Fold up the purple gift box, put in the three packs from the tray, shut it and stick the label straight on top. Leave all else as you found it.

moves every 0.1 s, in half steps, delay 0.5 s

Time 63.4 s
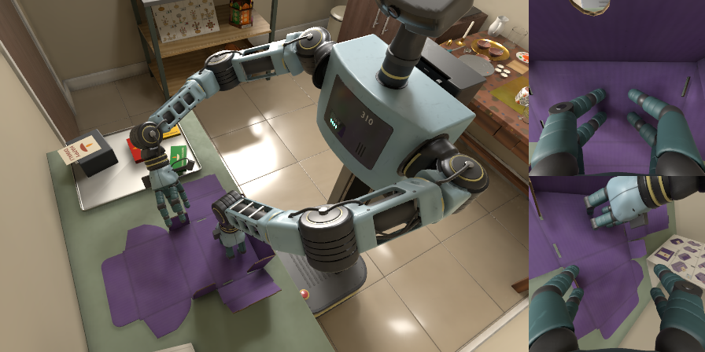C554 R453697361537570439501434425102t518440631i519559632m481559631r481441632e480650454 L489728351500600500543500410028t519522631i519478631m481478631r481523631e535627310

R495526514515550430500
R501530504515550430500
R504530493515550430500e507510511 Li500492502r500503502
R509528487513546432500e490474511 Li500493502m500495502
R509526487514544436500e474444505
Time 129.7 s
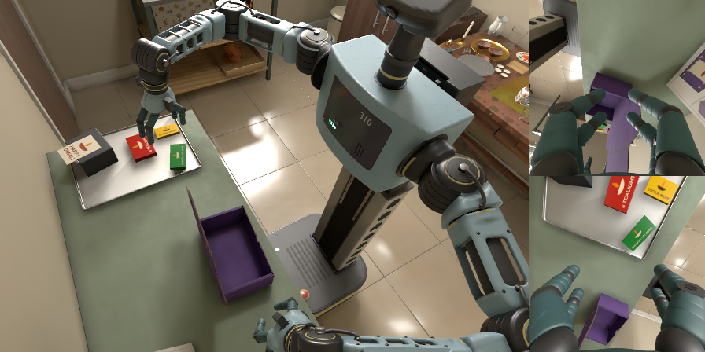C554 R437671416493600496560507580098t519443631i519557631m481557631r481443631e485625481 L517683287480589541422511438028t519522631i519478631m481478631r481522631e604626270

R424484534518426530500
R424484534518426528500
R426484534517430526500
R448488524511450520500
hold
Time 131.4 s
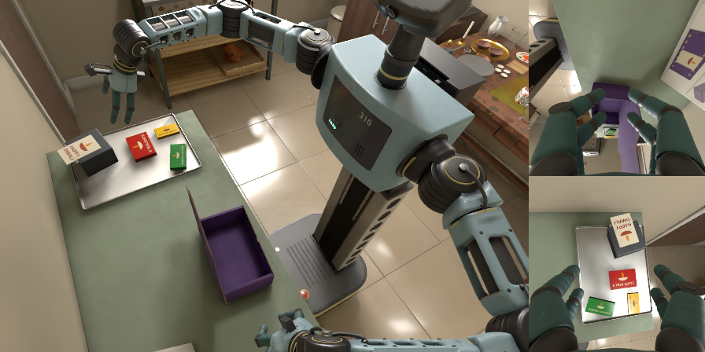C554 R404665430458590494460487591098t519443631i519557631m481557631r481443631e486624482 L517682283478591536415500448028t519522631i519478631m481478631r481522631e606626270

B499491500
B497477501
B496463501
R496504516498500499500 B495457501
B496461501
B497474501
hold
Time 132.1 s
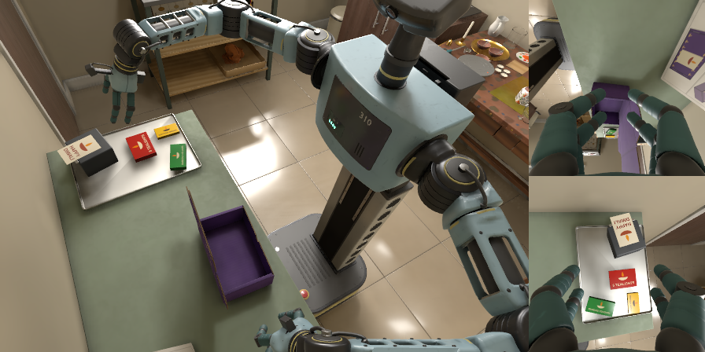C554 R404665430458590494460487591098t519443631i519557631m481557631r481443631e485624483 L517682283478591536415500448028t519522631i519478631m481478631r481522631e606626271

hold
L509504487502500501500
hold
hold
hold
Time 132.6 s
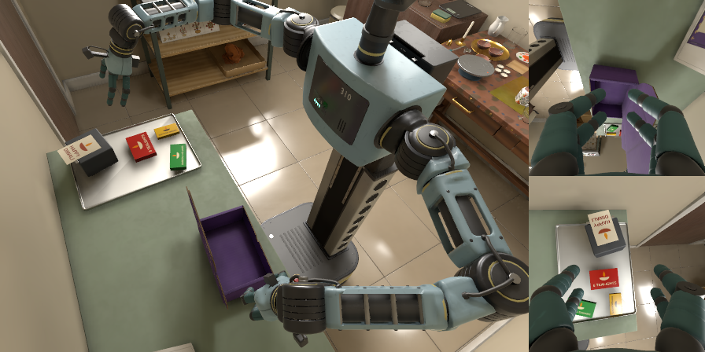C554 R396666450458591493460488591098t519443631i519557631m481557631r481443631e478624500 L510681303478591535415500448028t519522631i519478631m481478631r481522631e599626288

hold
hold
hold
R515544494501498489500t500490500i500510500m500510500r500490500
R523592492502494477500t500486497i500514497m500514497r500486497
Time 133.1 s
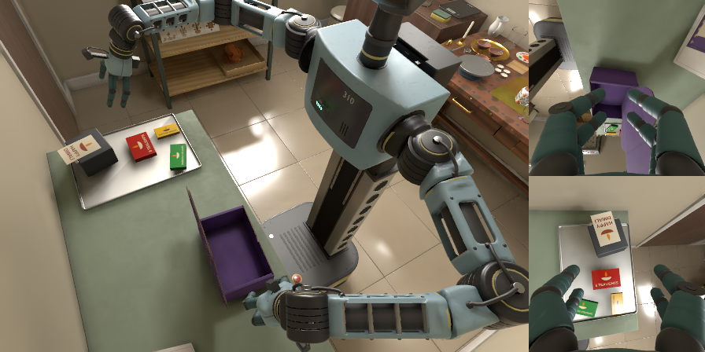C554 R397665446458591494460487591098t519443631i519557631m481557631r481443631e478624499 L511682300478591536415500448028t519522631i519478631m481478631r481522631e600626288

R530632490502492467500
R530640488501490465500i500506498m500506498
R524642490502492467500
R519632493503492470500
R512592497501494479500
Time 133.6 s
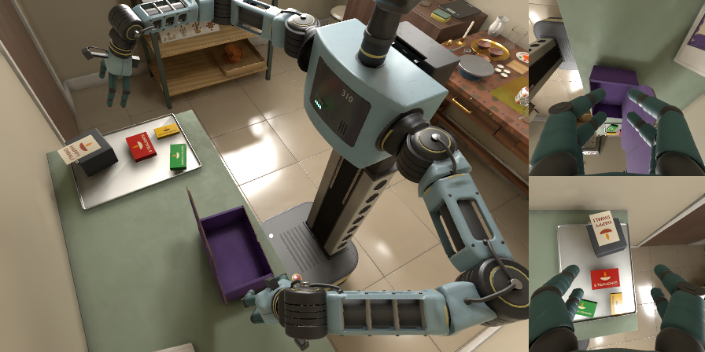C554 R397665447458591494460487591099t519442631i519557631m481557631r481443631e478624499 L511682301478591536415500448028t519522631i519478631m481478631r481522631e599626288

R506546500
hold
hold
hold
hold
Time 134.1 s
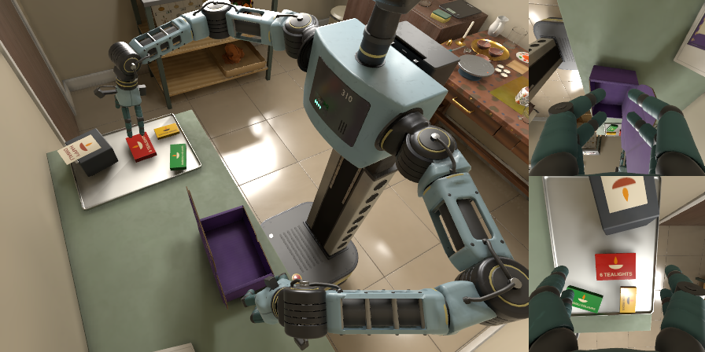C554 R402693445481598493452497588112t519429628i519571629m481571629r481430628e474632492 L511682301478591536415500448028t519522631i519478631m481478631r481522631e599626288

hold
hold
hold
hold
R501522504
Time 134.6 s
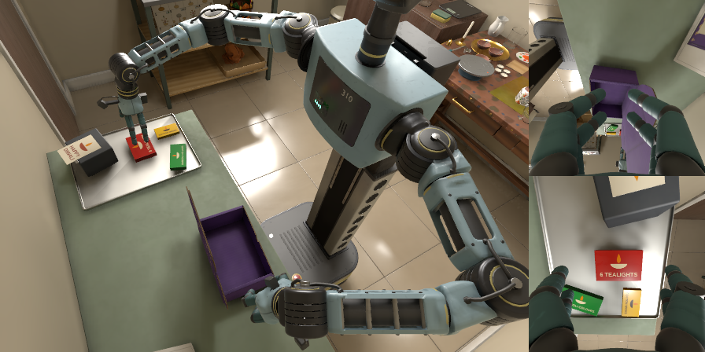C554 R403702444488599493450500587112t519429628i519571629m481571629r481429628e473634489 L511682301478591536415500448028t519522631i519478631m481478631r481522631e599626288

R501550504
R503590503
R502610501
R502610501
R502592501
R502556501
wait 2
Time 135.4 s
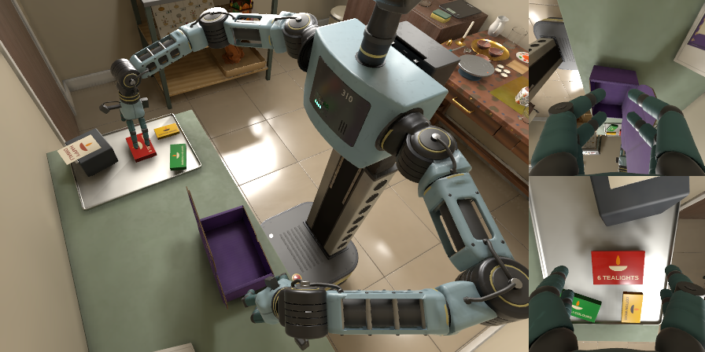C554 R403710445488599493450500587112t519429628i519571629m481571629r481429628e473637488 L511682301478591536415500448028t519522631i519478631m481478631r481522631e599626288

Rt500506503i500493503m500494503r500505503
Rt500512503i500487503m500488503r500511503
Ri500488502m500488502r500511502
Rt500505501i500496501m500502499r500505501
Rt500503502i500494503m500494503r500506503
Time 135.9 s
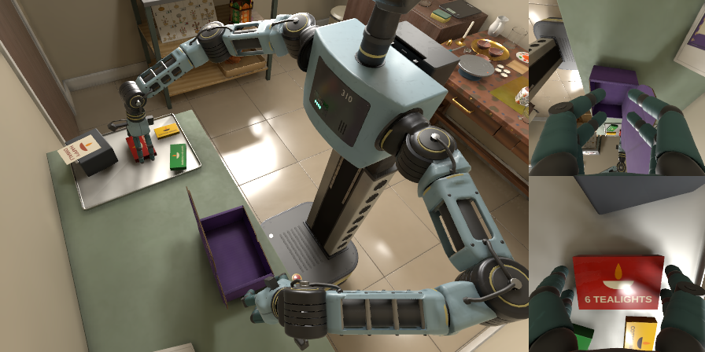C554 R403727445488599493450500587112t519429628i519571629m481571629r481429628e473644482 L511682301478591536415500448028t519522631i519478631m481478631r481522631e599626288

Rt500507503i500488505m500487505r500512505
R502496501t500509503i500482505m500480506r500515505
R502480499m500482504
R502458499m500484504r500516504
R502424499t500509503i500485504
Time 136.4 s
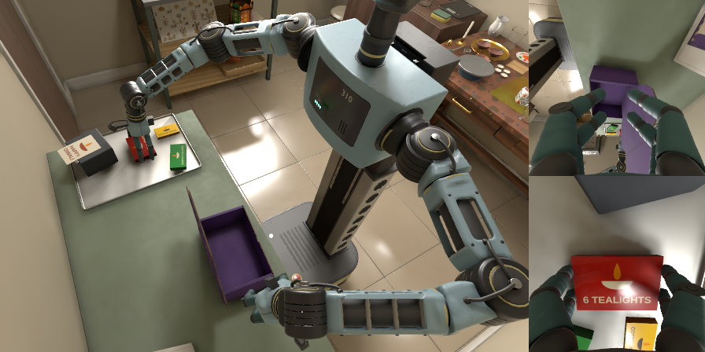C554 R403727445488599493450500587112t519437630i519565630m481567629r481435630e473644482 L511682301478591536415500448028t519522631i519478631m481478631r481522631e599626288

R502396501
R502378501
R502378501
R502414501
R501454502
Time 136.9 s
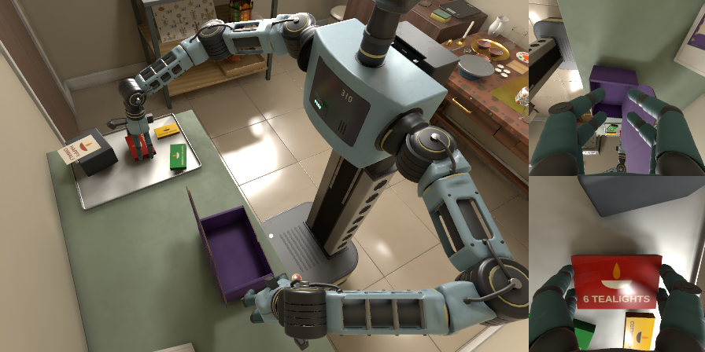C554 R403725445488599493450500587110t519437631i519563632m481564631r481436631e473643483 L511682301478591536415500448028t519522631i519478631m481478631r481522631e599626288

hold
hold
hold
R547498473500502500500e506492515
R591496445500504500500
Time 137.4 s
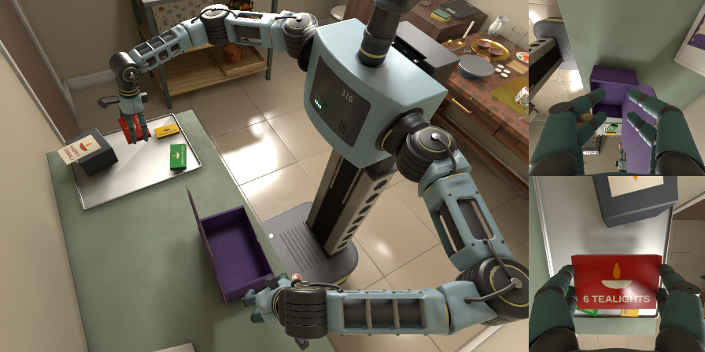C554 R403701445488599493450500587110t519437632i519563632m481564631r481436631e474634490 L511682301478591536415500448028t519522631i519478631m481478631r481522631e599626288

R627496425500504500500
R636496421500506500500
R638496418
R636498419499504498500
R636498419499504498500
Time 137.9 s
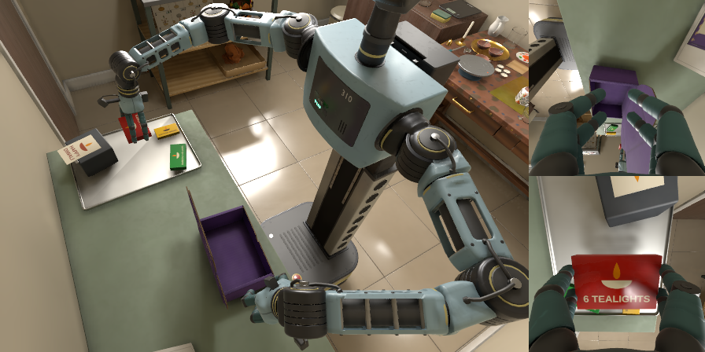C554 R406700442488599493451500587110t519437632i519563632m481564631r481436631e474634491 L511682301478591536415500448028t519522631i519478631m481478631r481522631e599626288

R636498419499504498500
R636496419499506498500
R636496419e477512450
R634496419499504498500
R631496416499504498500
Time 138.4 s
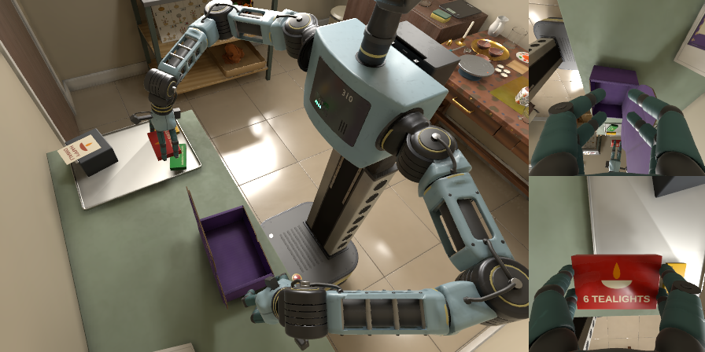C554 R435700425487599494454499589110t519437632i519563632m481564631r481436631e477633496 L511682301478591536415500448028t519522631i519478631m481478631r481522631e599626288

R617498403498504499500
R601500387498506499500
R583502373
R570502364499504498500
R563502360500504500500
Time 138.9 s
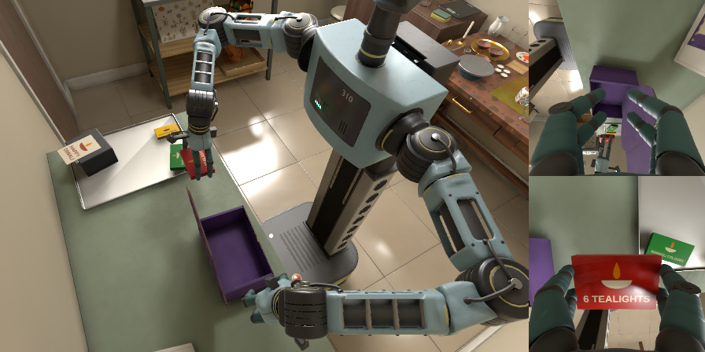C554 R463699407487599495457499590110t519437632i519563632m481564631r481436631e473636488 L511682301478591536415500448028t519522631i519478631m481478631r481522631e599626288

R560502358
R560502358
R559506363
R553532379
R542564400
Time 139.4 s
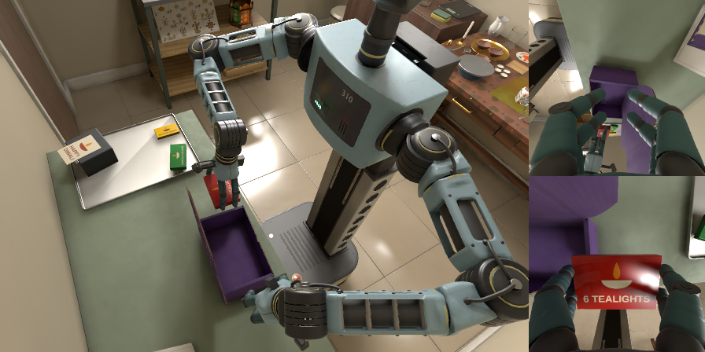C554 R482700381487599496461499592110t519437632i519563632m481564631r481436631e469642461 L511682301478591536415500448028t519522631i519478631m481478631r481522631e599626288

R525604438
R511624472
R501614496
R499586504
R497548505
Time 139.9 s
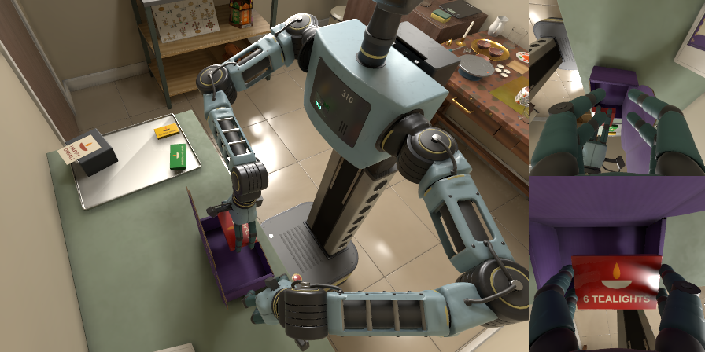C554 R494704351487599497462498592110t519437632i519563632m481564631r481436631e478644429 L511682301478591536415500448028t519522631i519478631m481478631r481522631e599626288

R499522504
hold
hold
Rt500507502i500489503m500489503r500512503
Rt500502501i500496501m500496501r500504501
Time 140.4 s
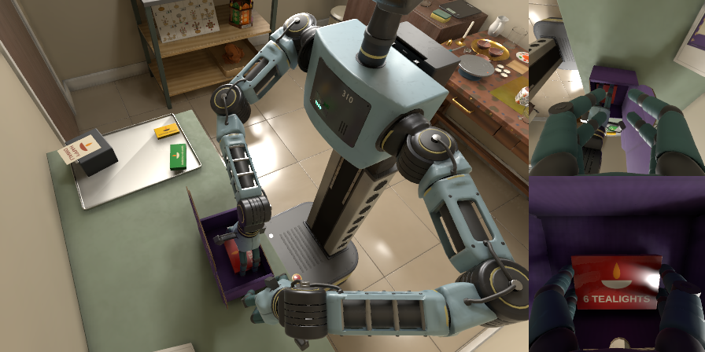C554 R497726345487599496462499592110t519437632i519563632m481564631r481436631e487653420 L511682301478591536415500448028t519522631i519478631m481478631r481522631e599626288

Rt500499500i500501500m500501500r500499500
Rt500497499i500503499m500503499r500497499
Rt500497499i500503499m500503499r500497499
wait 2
Rm500501500
R501490502i500502500m500501500
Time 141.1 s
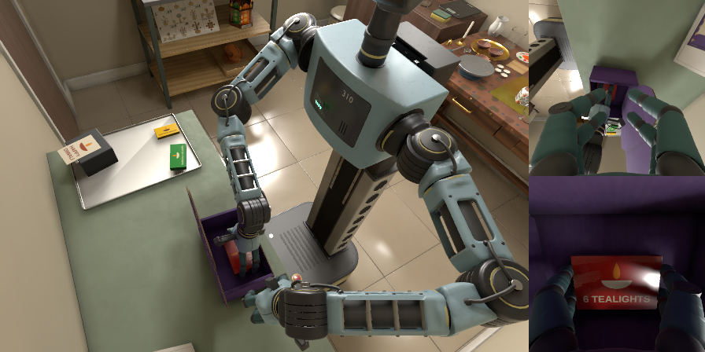C554 R497727345487599495461500592112t519435631i519565631m481565631r481434630e488654421 L511682301478591536415500448028t519522631i519478631m481478631r481522631e599626288

R501446502t500499499i500502499m500501500
R499396504t500506501i500495501m500495502r500505502
R494364516t500512501i500486501m500488501r500511501
R488364534t500514501i500489501m500488501r500511501
R472400574500500500500t500512500i500488500m500488500r500513500
R457442611502496499500t500511500i500489500m500489500r500512500
R445474636504478499500t500511500i500489500m500489500r500512500
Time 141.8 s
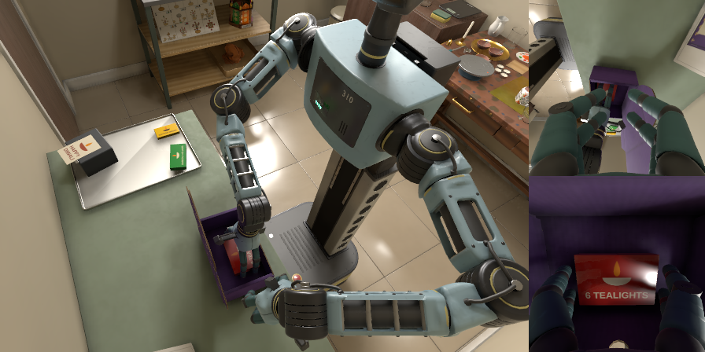C554 R497723345487599495461499592112t519432630i519568630m481568630r481432630e487653421 L511682301478591536415500448028t519522631i519478631m481478631r481522631e599626288

R441488646505458497500t500505500i500489500m500489500r500512500
R440494648507442496500t500504500i500496500m500496500r500505500
R441496648509436496500t500503500i500496500m500496500r500505500
R440496648509434496500t500502500
R437496645509434496500t500505500i500492500m500492500r500509500
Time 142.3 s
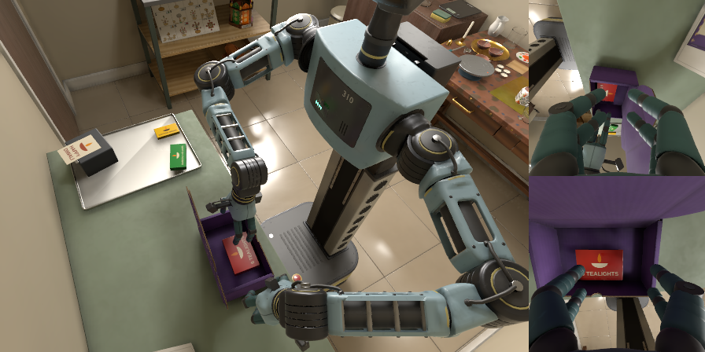C554 R491701358487599494460500592082t519452631i519550631m481551631r481449631e476643431 L511682301478591536415500448028t519522631i519478631m481478631r481522631e599626288

R422496638509434496500t500501500i500499500m500499500r500502500
R407496628510436497500t500505500i500493500m500493500r500507500
R395496619510436497500t500499500i500502500m500501500r500497500
R389498612507436496500t500498500r500497500
R386498608507434496500
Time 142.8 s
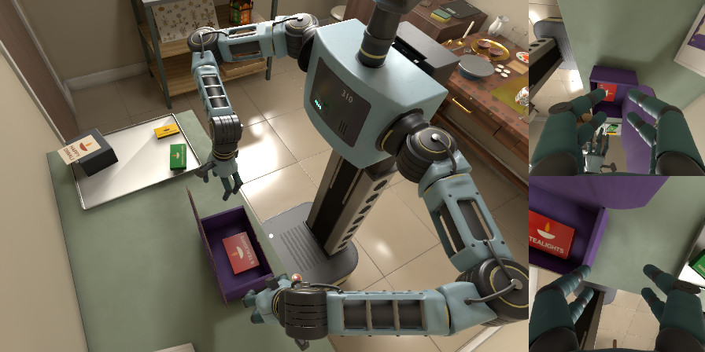C554 R479699389492599493425498567068t519458631i519542631m481543631r481458631e468639464 L511682301478591536415500448028t519522631i519478631m481478631r481522631e599626288

R387500606507436496500
R394510600508440498500
R405522589506450498500
R437522560504466501500
R469514531
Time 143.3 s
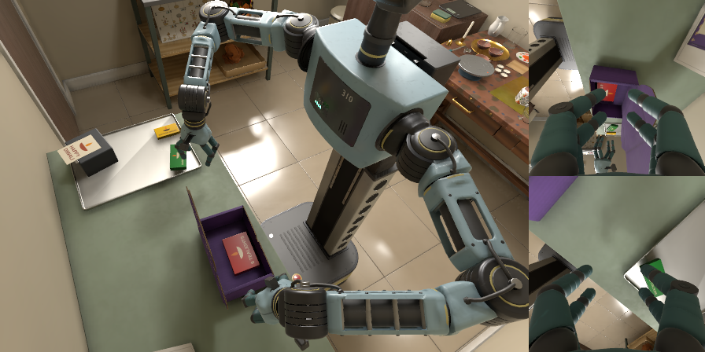C554 R458699415497600496403498524065t519460631i519540632m481540631r481460631e473632490 L511682301478591536415500448028t519522631i519478631m481478631r481522631e599626288

hold
hold
hold
hold
hold
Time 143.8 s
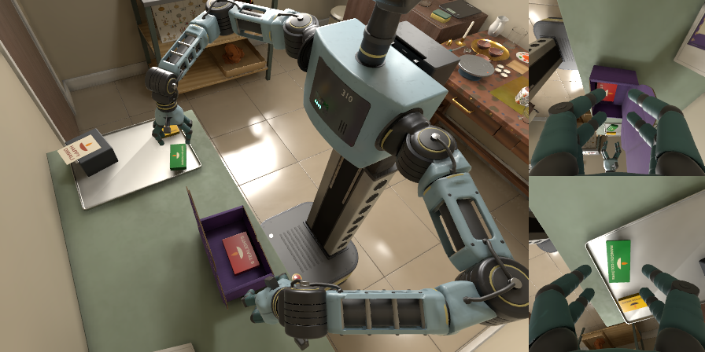C554 R438702434501600499401500487066t519459631i519541632m481541631r481459631e478631498 L511682301478591536415500448028t519522631i519478631m481478631r481522631e599626288

R501524504
R501552504
R501590504
R502610501
R502610501
R502592501
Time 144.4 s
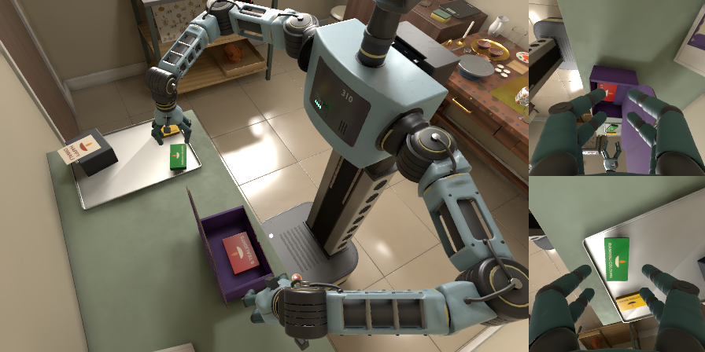C554 R438702434500600500401500486066t519459631i519541632m481541631r481459631e478631498 L511682301478591536415500448028t519522631i519478631m481478631r481522631e599626288

R502556501
hold
R502506501
R502500501t500506500i500495500m500495500r500506500
Rt500512500i500489500m500489500r500512500
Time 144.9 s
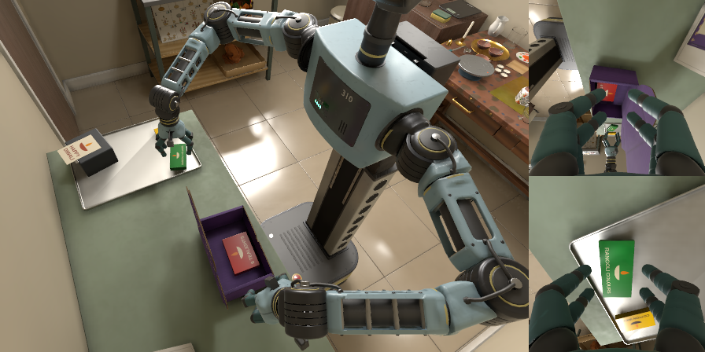C554 R438720435500600500401500486066t519459631i519541632m481541631r481459631e477637495 L511682301478591536415500448028t519522631i519478631m481478631r481522631e599626288

Rt500512500i500489500m500489500r500512500
Rt500501500i500498500m500498500r500502500
Rt500502499i500494499m500494499r500505499
Rt500506498i500488498m500488498r500510498
R502496501t500509498i500486497m500486497r500513497
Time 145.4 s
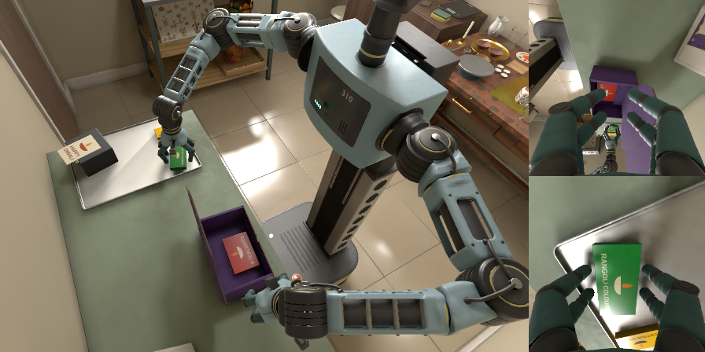C554 R438727435500600500401500486065t519460631i519541632m481540631r481460631e476639493 L511682301478591536415500448028t519522631i519478631m481478631r481522631e599626288

R502478501
R501456502i500488498r500512498
R500422500m500488498
R500396500e503462520
R502380499e503456520
R502382501
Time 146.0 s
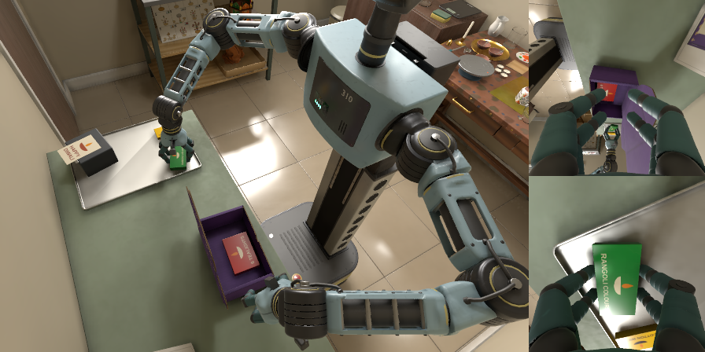C554 R438727435500600500401500486051t519467631i519534631m481534631r481467631e476639493 L511682301478591536415500448028t519522631i519478631m481478631r481522631e599626288

R502416501
R502456501
hold
hold
hold
